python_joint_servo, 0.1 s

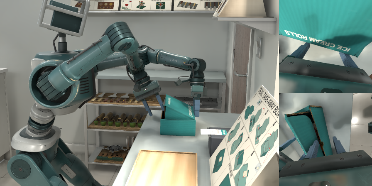R joints 127 9 -118 112 -88 63 12, 429 -3 76, 43 -3 -90, -90 4 -43, 48. L joints 103 5 -113 47 -57 78 33, 602 33 59, 0 -18 -98, 5 98 -18, 99. Torso joints 299. Base. Camera 447 -1511 476, -6 98 -21, 100 6 0
right.servo_j([2.217, 0.158, -2.058, 1.959, -1.541, 1.108, 0.214])
right.gripper.move(0.048)
left.servo_j([1.800, 0.090, -1.974, 0.815, -0.989, 1.354, 0.582])
left.gripper.move(0.099)
torso.move(0.299)
base.move(0.000, 0.000, 0.000)

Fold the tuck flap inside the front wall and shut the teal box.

right.servo_j([2.196, 0.168, -2.051, 1.935, -1.499, 1.111, 0.168])
left.servo_j([1.800, 0.090, -1.972, 0.817, -0.987, 1.359, 0.578])
